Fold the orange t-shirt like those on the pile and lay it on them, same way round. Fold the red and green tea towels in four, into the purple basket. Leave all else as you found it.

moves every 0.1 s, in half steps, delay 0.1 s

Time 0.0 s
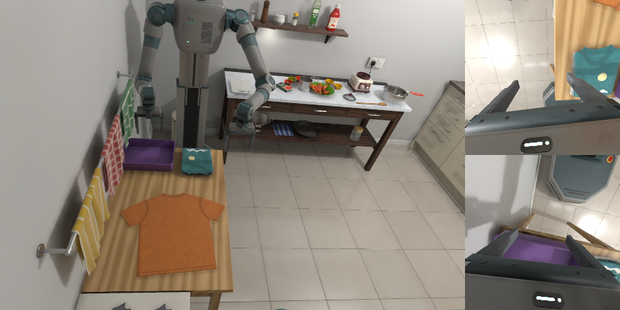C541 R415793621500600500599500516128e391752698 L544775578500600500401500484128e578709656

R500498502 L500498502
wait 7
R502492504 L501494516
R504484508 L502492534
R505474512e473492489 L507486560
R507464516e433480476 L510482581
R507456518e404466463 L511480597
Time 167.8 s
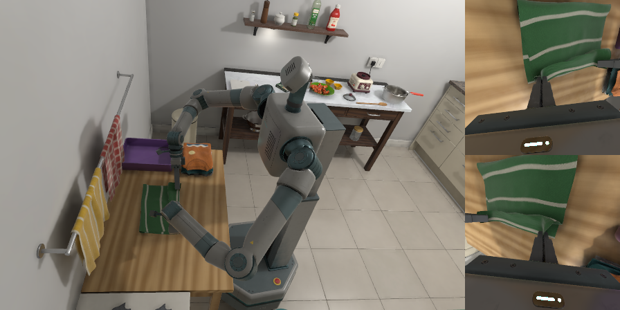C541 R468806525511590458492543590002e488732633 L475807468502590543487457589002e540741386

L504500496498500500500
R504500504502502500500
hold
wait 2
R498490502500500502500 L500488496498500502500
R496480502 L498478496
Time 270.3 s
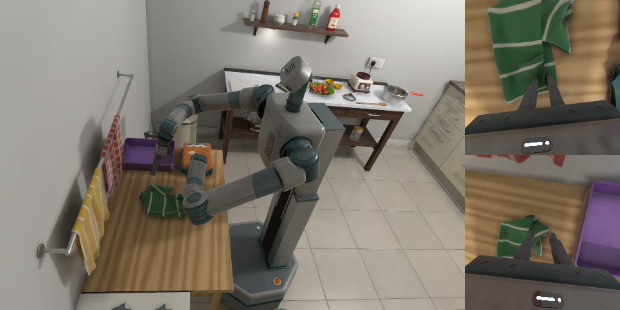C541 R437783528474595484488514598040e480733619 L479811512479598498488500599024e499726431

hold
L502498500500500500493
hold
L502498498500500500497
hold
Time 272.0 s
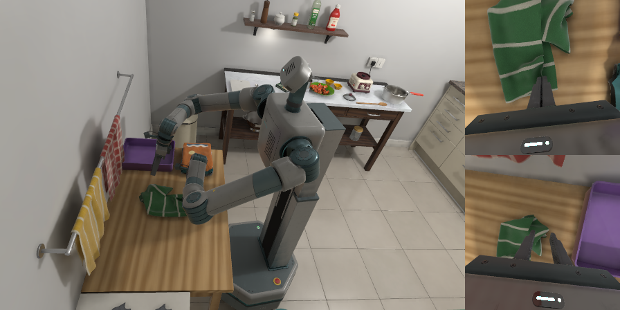C541 R437783528474595484488514598041e480733619 L479811512479598497488500599002e499726431

R540498492 L506456490508500502500
R552498488 L507446484510500502500
R563502485502500498500 L509442478514500501500
R567508483 L511442471514500501500
R569512481504500496500 L510442462516500501500e523470423
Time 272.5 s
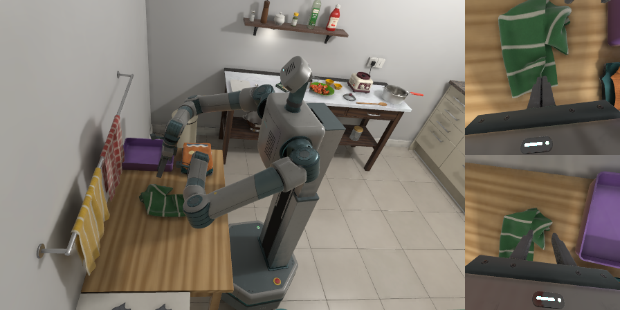C541 R446783526475595484488513598050e480734619 L480801509478597504488493599002e500723425

R569516481504498496500 L512444453518500501500e530466413
R567518481504498496500 L514450443518500501500
R565520481504500498500 L513458437518500503500
R565522483506500498500 L515468435518500503500
R563524483506500498500 L515480435518500503500
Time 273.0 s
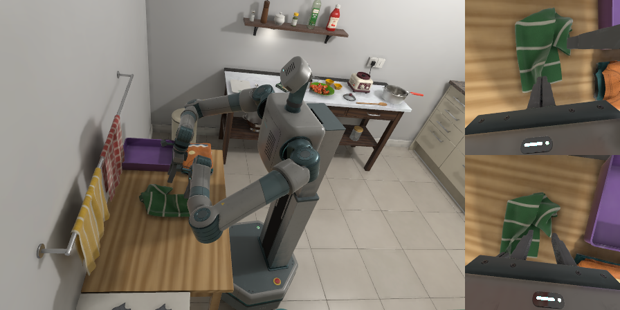C541 R460787523477596486488511599050e481739615 L482791499476596516488481597002e507717406

R561526485506500498500 L515488435518500501500
R561530485506500498500 L513494435516500501500
R559534487506500498500 L513498433516500501500
R559538487506500496500 L513500433516500501500e583490420
R556538488506500498500 L515500433516500503500e585486424
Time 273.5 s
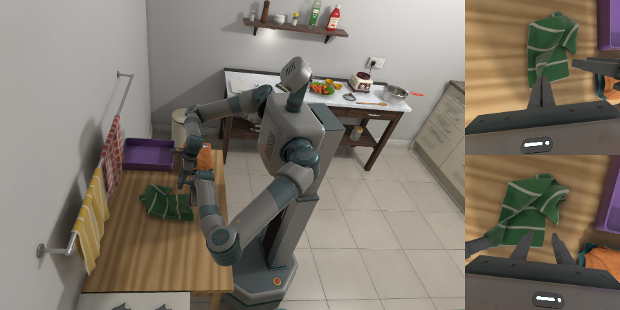C541 R472794519478597491488507599050e483745609 L485789484475593528489468594002e523716387

R552538490506500498500 L515498437514500503500
R542532492 L514500447512500501500
R530524497 L508500462510500500500
R518514499 L505500478
R510506500502498498500
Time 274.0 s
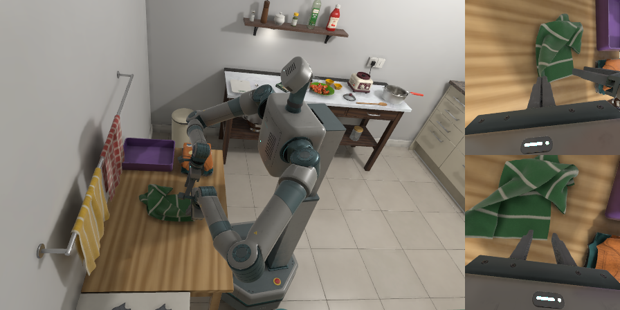C541 R482801517479598494488504599050e486751604 L487789472474589537489459591002e540713372

hold
R502498500500500500500
R502498502
hold
R502498502500500500500
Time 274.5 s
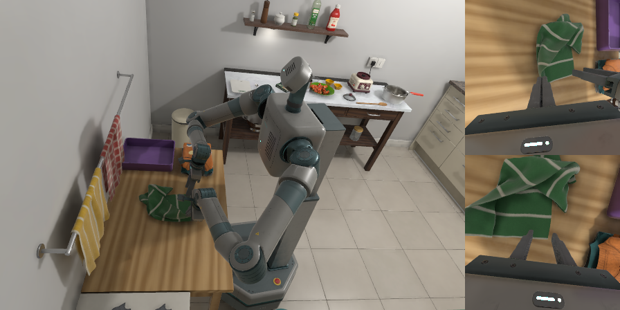C541 R482801517480598494488504599050e486751604 L487789472475589537489459590002e541713372

hold
hold
L500498504
hold
L502498504
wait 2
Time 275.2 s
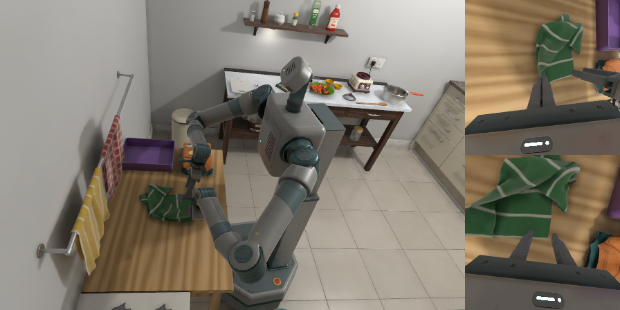C541 R482801517480598494488504599050e486751604 L487789472475589537489459590002e540713372

R498512502
R496524500
R496534500
R494534500
R494534500502500502500
R496532500
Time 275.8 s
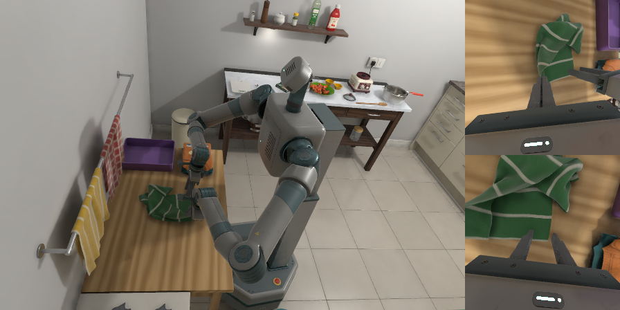C541 R481806517480598494488503599050e487752605 L487789472475589537489459590002e540713372

R498522500
hold
hold
hold
R502500502
hold
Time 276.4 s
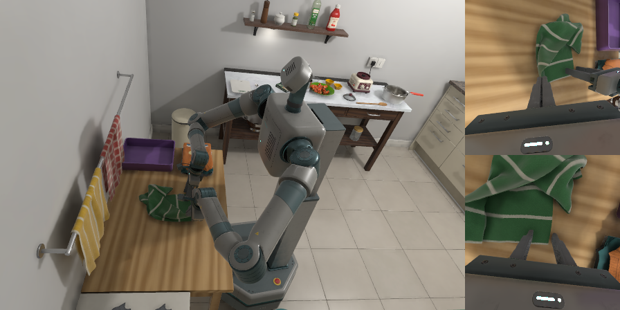C541 R480811517479598495488502599050e488754604 L487789472474589537489459590002e540713372

R500502502
R500502500
R500504500
hold
R500502502
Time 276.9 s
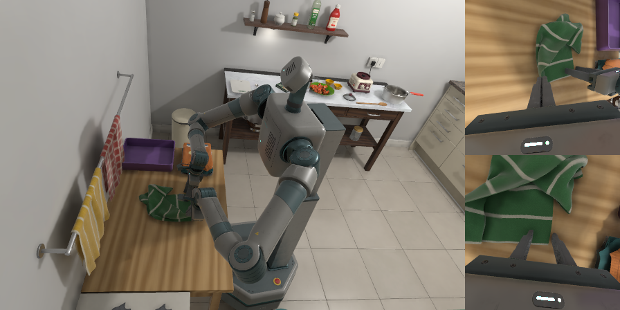C541 R480811517479598495488502599050e488754604 L487789472475589537489459590002e540713372

R500502502
R500504502
R500504500
R500506502
hold
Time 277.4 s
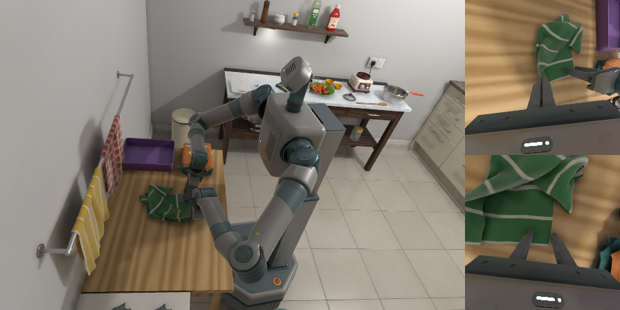C541 R480812517479598495488502599050e488754604 L487789472474589537489459591002e540713372

hold
hold
R500504502500500500497
hold
R500504502500500500497
hold
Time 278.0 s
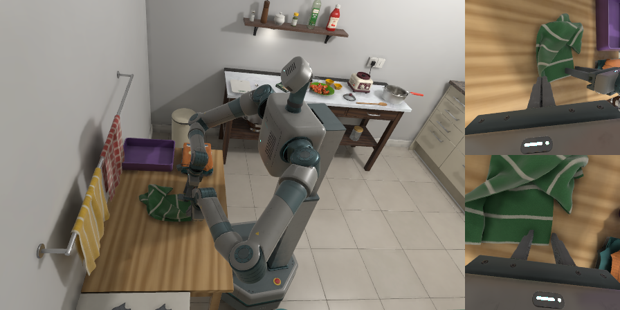C541 R480812517480598495488503599045e488754605 L487789472474589537489459590002e540713372

R500504502500500500497
hold
R502504502500500500497
hold
R502504502500500500497
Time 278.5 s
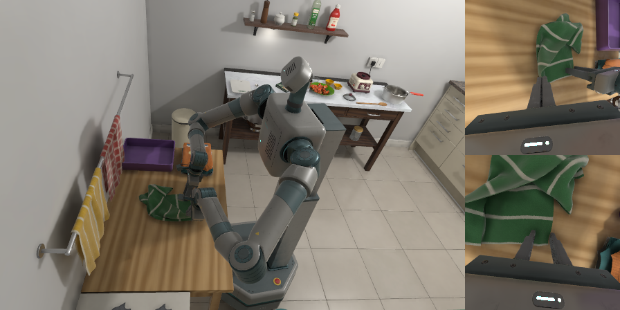C541 R480812517480598495487503599039e488754605 L487789472474589537489459590002e540713372

hold
R502504502502502500497
hold
R502504502502500500497
hold
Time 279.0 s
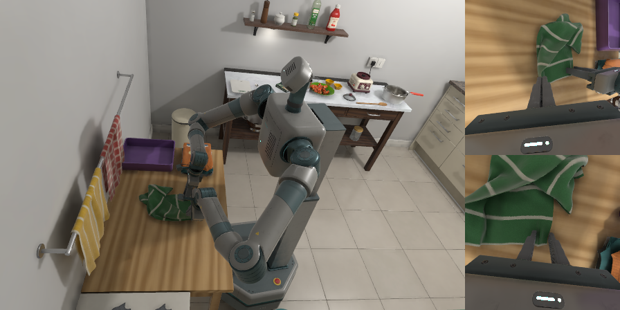C541 R480812517480598495488503599030e488754604 L487789472474589537489459590002e540713372

R500506504500500500497
hold
R502504504500500500497
hold
R502504504502500502497
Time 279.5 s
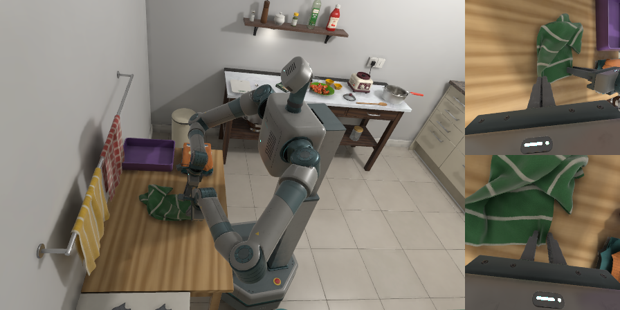C541 R480812517480598494488503599025e488754605 L487789472474589537489459590002e540713372

hold
R502506504502500500497
hold
R500506504502500500497
R502504504
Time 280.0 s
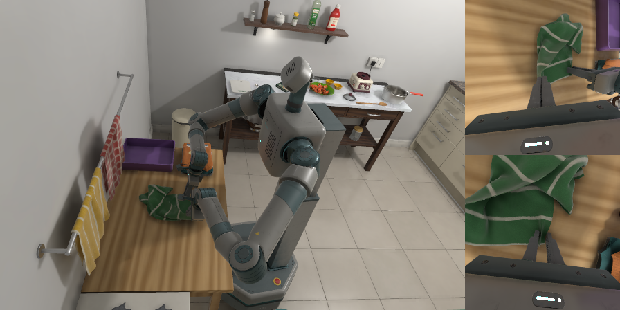C541 R480812516480598494488503599017e488754605 L487789472474589537489459590002e540713372

R502504504502500500497
hold
R500506504500500500497
hold
R502504504
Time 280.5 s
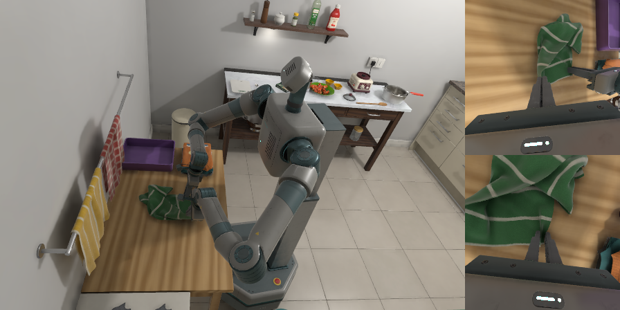C541 R480812517480598494488503599014e488754604 L487789472474589537489459590002e540713372

hold
hold
hold
R502506504
hold
hold
R502504504
hold
hold
R500506504
hold
R502504504
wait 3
R502504504502500500494
hold
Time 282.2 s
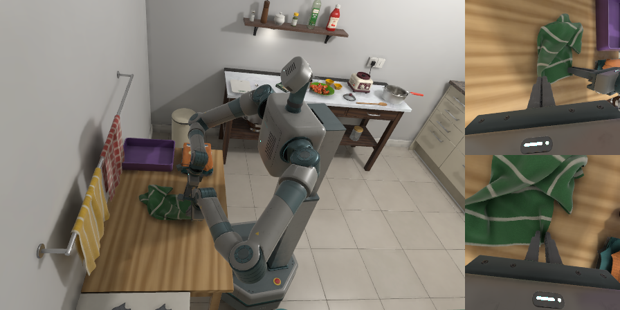C541 R480812517480598494488503599014e488754605 L487789472475589537489459590002e540713372

R502502504502500500495
hold
hold
R502504502500500500496
hold
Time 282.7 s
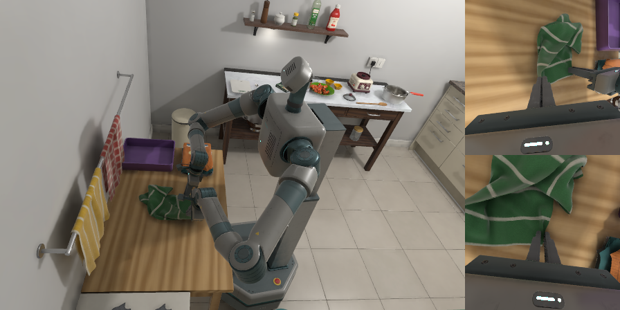C541 R480811517480598495488503599010e488754604 L487789472474589537489459590002e540713372

hold
hold
R502504502500500500497
hold
R502506502500500500497
R500506504502500500497
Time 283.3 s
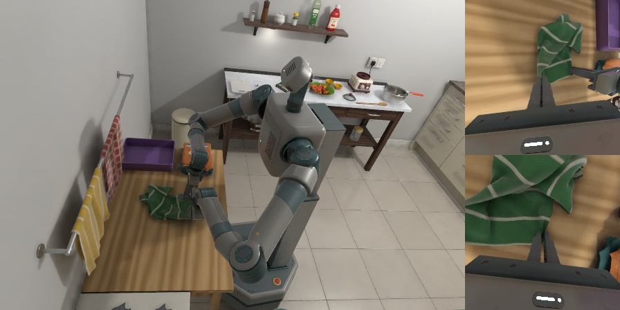C541 R480811517480598494488503599007e488754605 L487789472474589537489459590002e540713372

hold
R500506504502500500497
R502506504500500500500 L500498502
R500498504 L500492500498500500500
R500488506496500500500 L498484498496500500500
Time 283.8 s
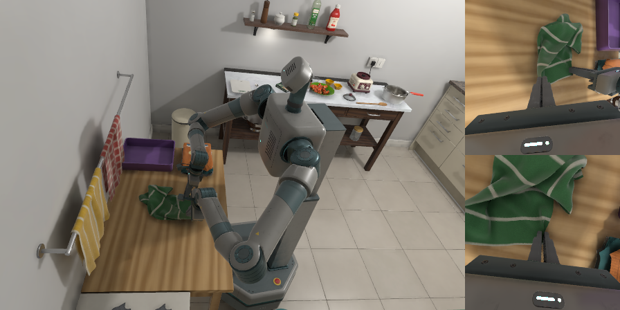C541 R480811517480598494488503599006e488754604 L487789472474589537489459590002e540713372

R500472508494500498500 L498472496492500498500
R500458508492500498500 L498464492490500498500
R500440508488500497500 L498452490486500497500
R500428508486500497500 L495442488484500497500
R500418508484500497497 L498434490486502495500
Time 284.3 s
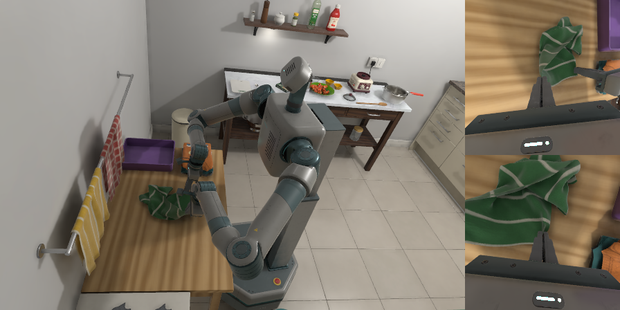C541 R480803518481598489488509599003e487751608 L486782470476592531488465593002e538709373

R500412510482500497500 L500428494
R502408508482500497500 L502424496500502496500e496446494
R502406508482500495500 L504422498508502496500
R502404508482500495500 L504420498512502497500
R500404508482500495500e491462532 L506420500514502497500
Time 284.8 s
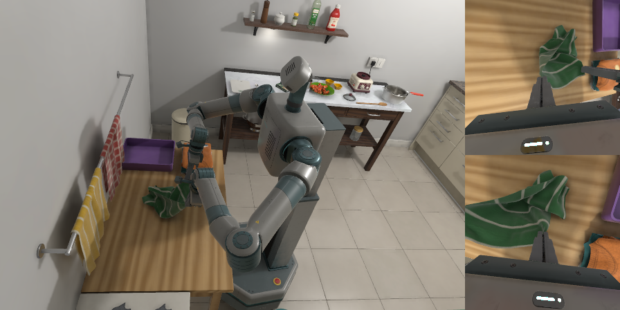C541 R479782520484596475488523597003e484741618 L486765469479593530489467594002e536696372

R502404508484500495500 L506420502514502497500
R502404508484498493500 L504420502512502495500
R502406508486498493500 L504420502512502495500
R502404506486498493500 L504420502514502495500
R504404506486498493500 L506420502514502497500
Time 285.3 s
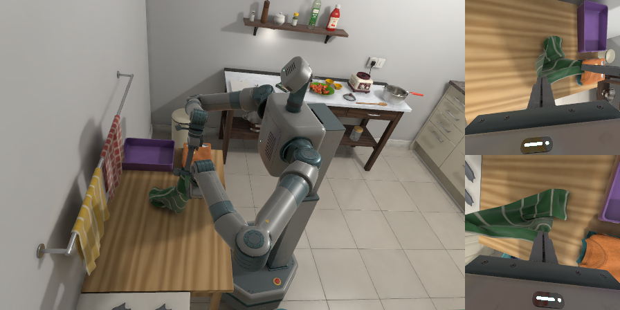C541 R479762521488593464489535593003e481732623 L486748469482590539489459590002e540689369

R506404506486498493500e493470514 L506420504514502497500e518468489
R506404506486496493500e491458520 L508422504512502497500
R506406506486496493500 L508420506512502497500
R504404508486498493500 L512422507512502499500
R506406510486498493500 L514422509512502499500
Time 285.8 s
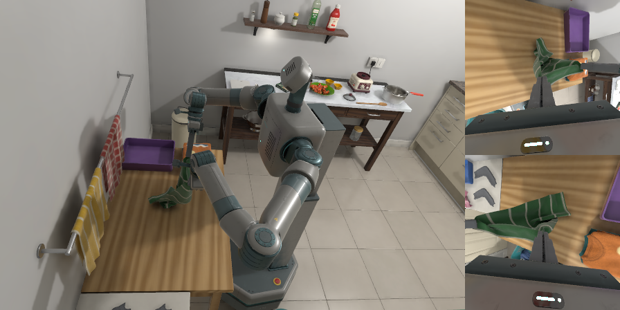C541 R480744522493589456489544589003e480724626 L488733469484587546489452587002e543684367

R511404512486498495500 L519420511512502499500
R517404513486498495500 L521420511510502500500
R521404515488498495500 L525422511510502500500
R525406515488498495500 L526424509510502500500
R529408511488498497500 L528426509510502498500e516470495
